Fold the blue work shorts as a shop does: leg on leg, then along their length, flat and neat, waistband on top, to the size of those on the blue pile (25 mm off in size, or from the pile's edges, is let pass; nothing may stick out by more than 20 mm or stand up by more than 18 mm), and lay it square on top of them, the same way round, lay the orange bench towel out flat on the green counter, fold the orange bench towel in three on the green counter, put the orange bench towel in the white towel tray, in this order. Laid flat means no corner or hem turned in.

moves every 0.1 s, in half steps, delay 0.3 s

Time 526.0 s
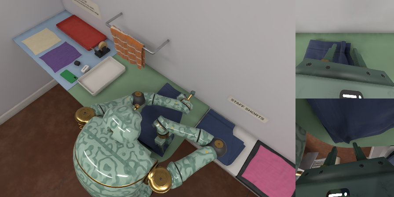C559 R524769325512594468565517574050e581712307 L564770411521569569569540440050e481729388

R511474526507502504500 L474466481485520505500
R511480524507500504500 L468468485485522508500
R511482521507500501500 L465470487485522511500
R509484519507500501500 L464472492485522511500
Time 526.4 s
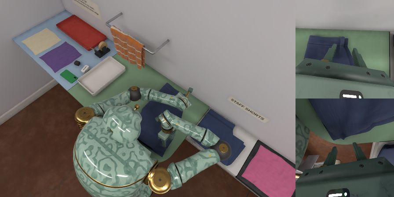C559 R527761331507596473565516574050e583707303 L559762405528577557564529429050e475727396

R511484521506502503500 L463472493485522511500
R509486519506502503500 L460476493485524511500
R509486519507500501500 L459478495485524511500
R509488519507500501500 L457482496485522511500
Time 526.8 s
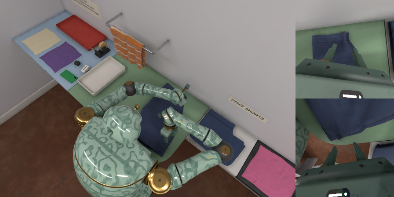C559 R530757336505597478565514575050e583705302 L552756403530585543550524417050e468725404

R508490518507502501500 L457484496486522509500
R506492517507502501500 L457488496486522509500
R506492517506500503500 L457490496486522512500
R506494517506500503500 L459494495489524512500
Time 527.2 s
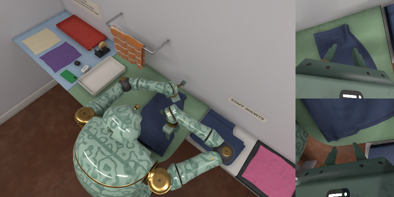C559 R532755340504598483566511575050e583703300 L543752402530591528533518407050e460724410

R506494517507500501500 L460498491491526510500
R505494515 L460500491495526512500
R506494514504500501500 L460500491498526511500
R506496514504500501500 L460500491499526510500
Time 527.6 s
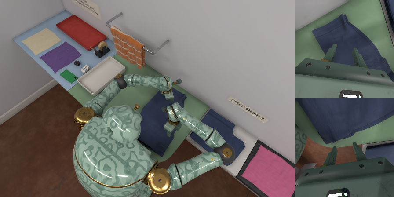C559 R534753344502599487566508575050e584703299 L534751401527595515514511402050e454723415

R506496514504500501500 L459500492499526510500
R505496515504500501500 L459498492501526511500
R505496515506500500500 L460498491501526511500
R505496513 L460500491499526510500
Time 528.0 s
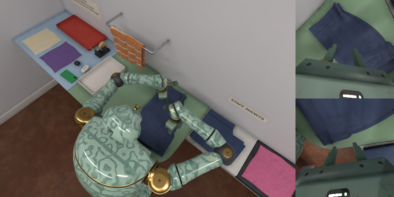C559 R535753347501599490565507575050e584703299 L525751399522597509493511401050e448723418

R505496513503502500500 L457500491498526511500
R503496514504502501500 L457500491498526511500
R503496514506500500500 L458500489499526510500
R503498511506500500500 L457498491499526510500e480498507
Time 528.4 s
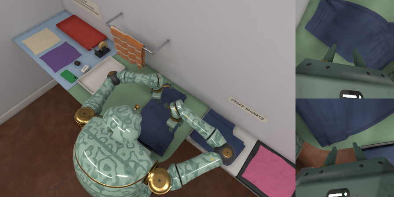C559 R536752351501600493566505575050e583702300 L516751398516599505473509404050e443721420

R503498511504500501500 L456498492501526511500e480498507
R503498511504500501500 L457500491501526511500
R503498511 L457500491499526510500
R502498510503500500500 L460498491499524510500e475478507
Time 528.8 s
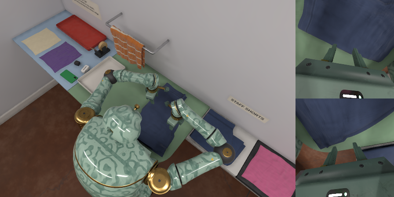C559 R537751354500600497566502575050e584703300 L507751396509600502454506412050e438721422

R500498508503500500500 L464498492499520510500e479476505
R500498503503500500500 L473498494499516507500e485486505
R500500503503500500500 L481500497499510504500
L490500499500506503500
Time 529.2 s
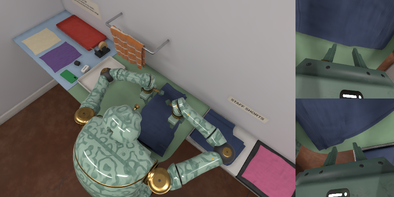C559 R538751356500600499566501575050e583703300 L498751394502600500438501421050e433717423

hold
hold
hold
R499506499500500500505 L500508497500498500505
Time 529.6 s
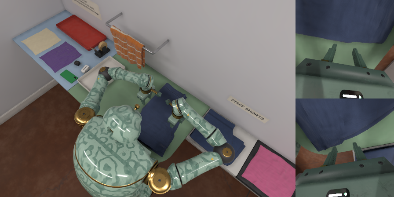C559 R538751356500600500566500575050e584703300 L495751394500600500434500425050e432717423

R499516499 L500516497
R497526500 L497526497
R494534500 L496534499
R492544500 L496542499
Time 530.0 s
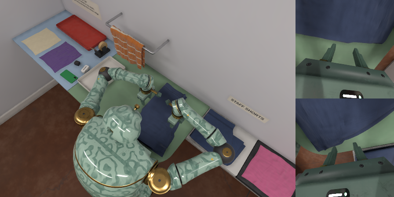C559 R538753356500600500566500575055e584704300 L495753394499600500435500424055e432718423

R493548502 L497548497
R494550500 L497552497e494550492
R494550500 L496552496e492552490
R492550500 L496550496e492548490
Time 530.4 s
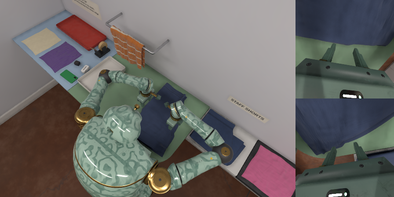C559 R537762357500600500566500575055e584710301 L495762393500600500435500424055e431725423

R494550500 L496550499
R494544500 L496544499
R494538500 L497538497
R494530500 L497528497
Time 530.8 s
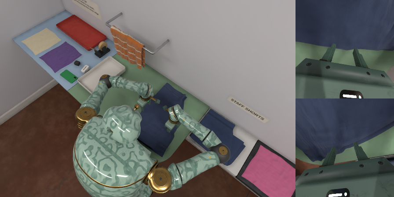C559 R536774357500600500566500575055e583716302 L494774393500600500435500424055e429736421

R497520500 L499520499
L499510499
R499502499
hold
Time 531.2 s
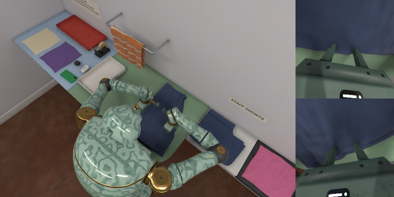C559 R535781357500600500566500575055e583720303 L494780392500600500434500425055e427741419

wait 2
R500502500 L500502500
hold
R499504499 L499504499
hold
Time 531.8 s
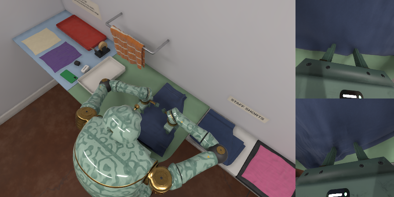C559 R535781357500600500566500575055e583720303 L494781392500600500434500425055e427742419

hold
L500504500
hold
L499504499
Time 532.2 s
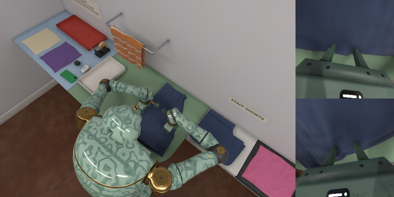C559 R535781357500600500566499575055e583720303 L494781392500600500434500424055e427742419

R500506500 L499506499
hold
R499504499
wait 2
R500504500499500501497 L499504499499500501497
hold
R499506499500500500497 L500506497499500501497
hold
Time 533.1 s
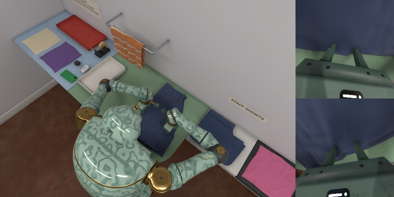C559 R535781357500600500566499575055e583720303 L494781392500600501434501424055e427742419

R500504497499500501497 L499506499499500501497
hold
R500504500500500500497 L499504499497500500497
hold
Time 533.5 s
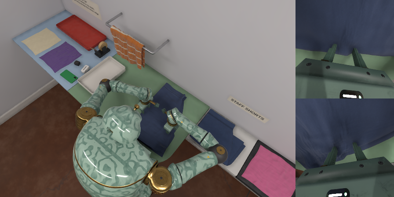C559 R535781357500600501566499575047e583720303 L494781392500600501435501424048e427742419

R500506497500500500497 L499506499499500501497
hold
R501504499497500500497 L499506499499500501497
hold
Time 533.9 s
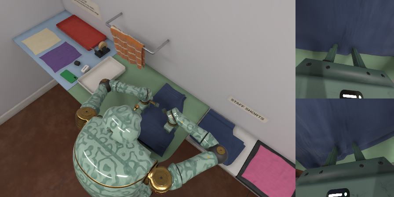C559 R535781357500600501566499575043e583720303 L494781392500600501435501424043e427742419

R500504500500500500497 L499506499499500501497
hold
R500506497500500500497 L499506499499500501497
hold
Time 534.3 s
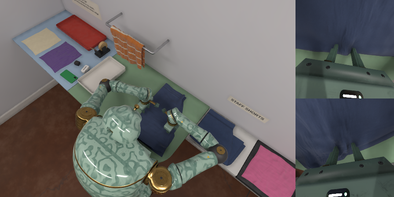C559 R535781357500600500566500575039e583720303 L494781392500600501434501424039e427742419

R499504499497500500497 L499506499497500500497
hold
R501506499500500500497 L499506499499500501497
hold
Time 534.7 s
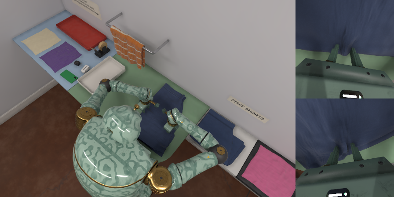C559 R535781357500600501566500575036e583720303 L494781392500600501434501425035e427742419

R500504497500500500497 L497506497499500501497
hold
R500504500497500500497 L499504499499500501497
L499506499
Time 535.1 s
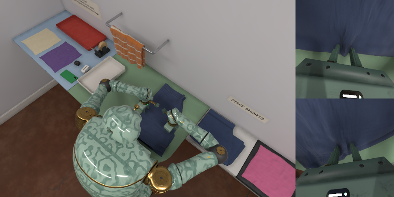C559 R535781357500600501566499575032e583720303 L494781392500600501434501425030e427742419

R501506499500500500497 L499506499499500501497
hold
R500504497500500500497 L499506499497500500497
hold
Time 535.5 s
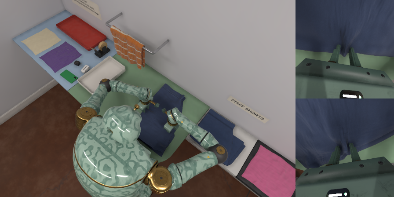C559 R535781358500600500566500575028e583720303 L494781392500600501434501425027e427742419

R499506499497500500497 L499506499499500501497
hold
R501504499500500500497 L499506499499500501497
hold
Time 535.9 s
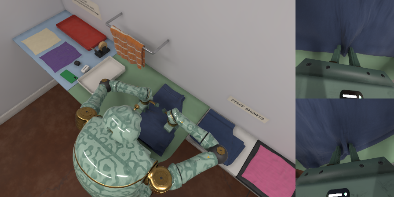C559 R535781357500600501566500575025e583720303 L494781392500600500434500425023e427742419

R499506499500500500497 L499506499500500500497
hold
R501504499497500500497 L499506499499500501497
hold
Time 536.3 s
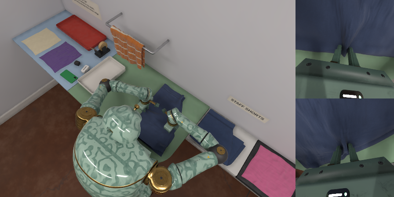C559 R535781357500600501566500575022e583720303 L494781392500600500434500425021e427742419

R500506500500500500497 L499506501499500501497
hold
R500504497500500500497 L499506499500500500497
L499506499500500500497
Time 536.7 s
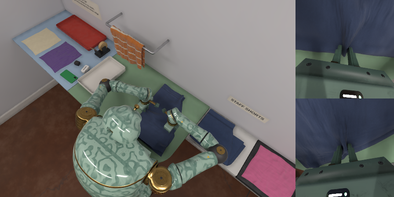C559 R535781357500600500566500575018e583720303 L494781392500600500434500425019e427742419

R500506500500500500497 L499506501499500501497
L499506501499500501497
R500504500499500499497 L499506499500500500497
L499506499500500500497
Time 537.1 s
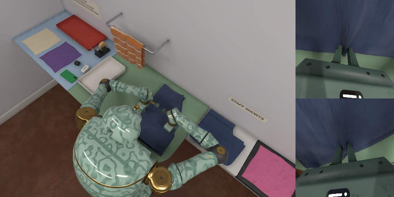C559 R535781357500600501566500575015e583720303 L494781392500600500434500425019e427742419

R501506499499500501497 L499506501499500501497
L499506501499500501497
R499504499500500500497 L499506499500500500497
L499506499500500500497
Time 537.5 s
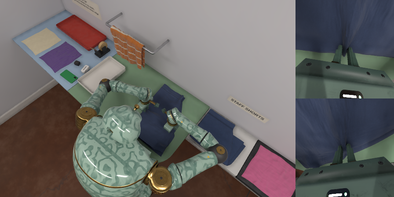C559 R535781357500600500566500575013e583720303 L494781392500600500434500425018e427742419

R501506499500498500497 L497506500500500503497
L499506501500500503497
L500506500500500500497
L500506500500500500497
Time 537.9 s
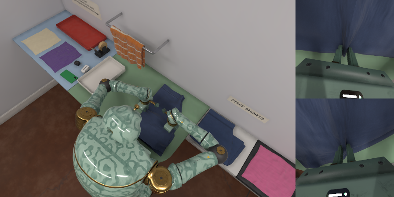C559 R535781357500600501566500575012e583720303 L494781392500600500434500424017e427742419

L497506500499500501497
L497506500499500501497
R500504500 L500506500500500500497
L500506500500500500497
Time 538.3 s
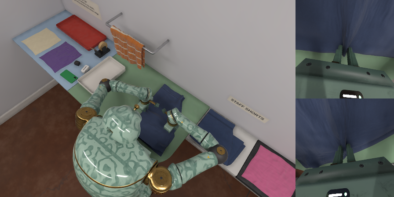C559 R535781357500600501566500575012e583720303 L494781392500600500434500424017e427742419

L499506501500500500497
R501506499 L497506500499500501497
L499506499499500501497
L500506500500500500497
L500506500501500501497
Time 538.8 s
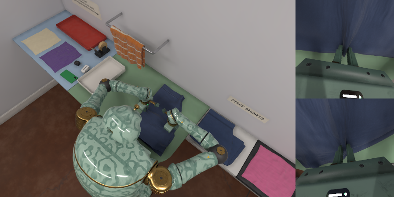C559 R535781357500600501566500575012e583720303 L494781392500600500435500424016e427742419

L497506500500500503497
R500504500 L499506501499500501497
L500506500500500500497
R501506499 L500506500500500500497
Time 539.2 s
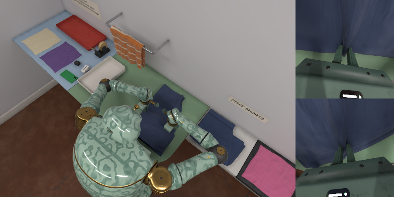C559 R535781357500600501566500575012e583720303 L494781392500600500435500424016e427741419

L497506500500502500497
L497506500500500500497
L500506500499500501497
L500506500499500501497
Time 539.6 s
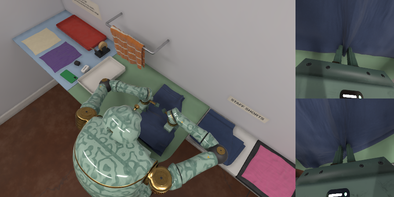C559 R535781357500600501566500575012e583720303 L494781392500600500435500424016e427741419

L500506500500500500497
L499506501500500500497
L497506500499500501497
R500504500 L499506499500500503497
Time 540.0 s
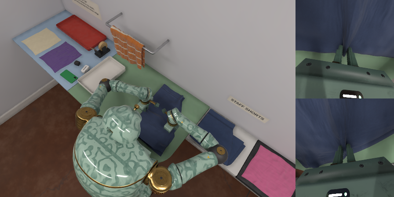C559 R535781357500600501566500575012e583720303 L494781392500600500435500424015e427741419

L500506500501500501497
L500506500500500500497
L499506501500500500497
L499506501500500500497
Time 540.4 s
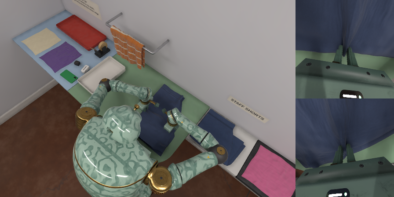C559 R535781357500600501566500575012e583720303 L494781392500600500435500424015e428741419

L499506499500500500497
R501504499499500499494 L499506499499500501493
R501504499499500499494 L500506500499500501493
R500504500500500500495 L499504501500502500495
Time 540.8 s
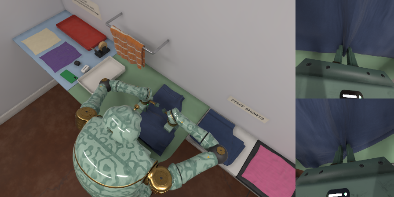C559 R535781357500600501566500575012e583720303 L494781392500600500435500424015e427741419

R500504500500500500495 L499504501500500500495
R501504499500500500495 L500506500500500500495
hold
L497504500
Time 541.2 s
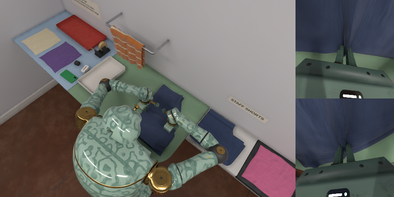C559 R535781357500600501566500575011e583720303 L494781392500600500434500425009e427741419

hold
hold
hold
R500498500 L500498500
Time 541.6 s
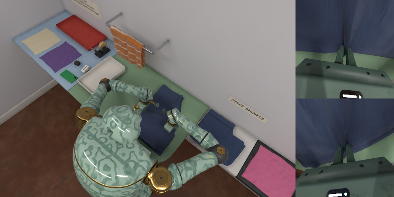C559 R535781357500600501566500575011e583720303 L494781392501600500434500425009e427741419

R500492500 L500492500
R500482497 L500482500
R500472497 L499474499
R501466499 L499466499
R500462500497500500500 L497462500499500501500
